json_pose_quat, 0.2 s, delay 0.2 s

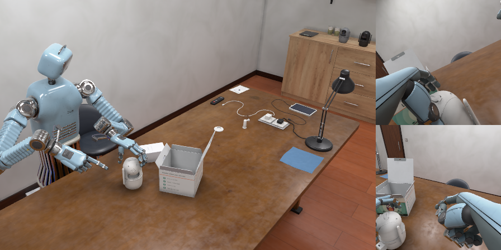R 565 -150 253, -27 53 -81, 95 27 -14, 0, tips 34 119 86, 32 167 127, 6 62 69, -9 58 62, -22 58 57. L 576 74 148, 21 -12 -97, -95 -28 -17, 108, tips 17 -22 127, 25 -158 126, 7 -159 125, -11 -159 121, -28 -156 103. Camera 1706 -846 1195, -55 67 -50, 76 64 2
{"right": {"position": [0.565, -0.150, 0.253], "rotation": [0.283, -0.591, -0.744, -0.130], "gripper": 0.000, "thumb": [0.034, 0.119, 0.086], "index": [0.032, 0.167, 0.127], "middle": [0.006, 0.062, 0.069], "ring": [-0.009, 0.058, 0.062], "little": [-0.022, 0.058, 0.057]}, "left": {"position": [0.576, 0.074, 0.148], "rotation": [0.015, -0.791, 0.600, -0.118], "gripper": 0.108, "thumb": [0.017, -0.022, 0.127], "index": [0.025, -0.158, 0.126], "middle": [0.007, -0.159, 0.125], "ring": [-0.011, -0.159, 0.121], "little": [-0.028, -0.156, 0.103]}}

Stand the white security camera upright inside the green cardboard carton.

{"right": {"ring": [-0.009, 0.058, 0.063], "little": [-0.021, 0.058, 0.057]}, "left": {"position": [0.575, 0.074, 0.124], "rotation": [0.014, -0.791, 0.600, -0.118], "thumb": [0.016, -0.027, 0.128], "index": [0.025, -0.150, 0.129], "middle": [0.007, -0.153, 0.127], "ring": [-0.011, -0.156, 0.123]}}
